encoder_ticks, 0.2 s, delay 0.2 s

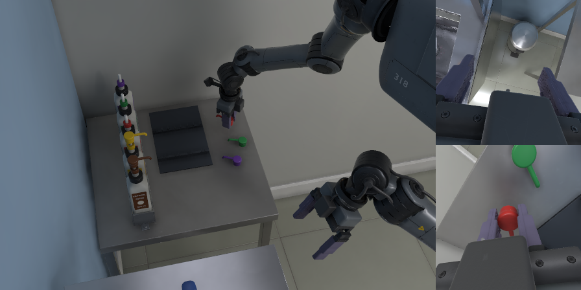R joints -17 19 55 54 -42 -52 -135, 104 -623 813, 0 0 -100, 89 45 1, 28. L joints 12 19 -57 131 -1 -100 45, 349 -3 1184, 47 -15 -87, -30 -96 0, 94. Torso joints 688. Base. Camera 864 371 2243, -36 -51 -78, -81 58 0
1859,2262,2677,2658,1571,1462,509,28,2181,2261,1396,3542,2033,915,2560,94,688,0,0,2048

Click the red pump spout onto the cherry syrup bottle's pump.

1995,2175,2798,2856,1596,1182,813,0,2182,2261,1395,3542,2033,917,2561,94,688,0,0,2048
